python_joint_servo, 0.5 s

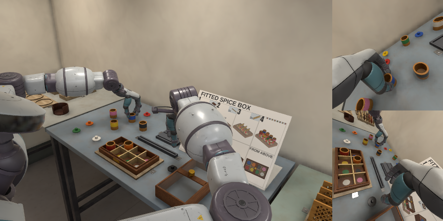R joints 129 21 -80 96 85 -64 13, 744 174 944, 0 0 -100, 45 89 1, 52, tips 21 22 154, 34 94 155, 9 94 155. L joints -22 100 57 93 74 -55 37, 769 640 854, 0 0 -100, -95 -30 0, 34, tips 21 -28 153, 31 -81 155, 6 -84 154. Torso joints 254. Base. Camera 238 -608 1511, 47 77 -43, 86 -51 1
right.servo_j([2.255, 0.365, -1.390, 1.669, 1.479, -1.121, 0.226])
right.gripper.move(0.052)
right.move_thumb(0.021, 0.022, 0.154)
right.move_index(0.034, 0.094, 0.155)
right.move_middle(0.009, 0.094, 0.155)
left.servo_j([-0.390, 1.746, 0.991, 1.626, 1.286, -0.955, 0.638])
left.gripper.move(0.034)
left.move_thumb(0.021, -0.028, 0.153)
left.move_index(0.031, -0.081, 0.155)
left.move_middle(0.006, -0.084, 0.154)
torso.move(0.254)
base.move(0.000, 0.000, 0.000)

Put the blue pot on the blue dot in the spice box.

right.move_thumb(0.022, 0.022, 0.154)
left.servo_j([-0.283, 1.733, 1.012, 1.755, 1.200, -1.172, 0.861])
left.gripper.move(0.019)
left.move_thumb(0.022, -0.037, 0.152)
left.move_index(0.030, -0.074, 0.153)
left.move_middle(0.006, -0.083, 0.154)
